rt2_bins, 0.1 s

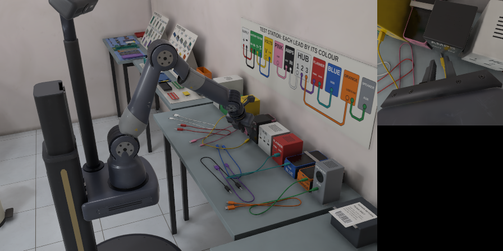R 598 39 860, 46 31 -83, 56 -83 0, 23. Base. Camera -89 -1303 1638, 27 85 -45, 95 -32 -4

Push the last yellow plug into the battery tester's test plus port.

0 128 128 123 128 128 127 202 128 128 128
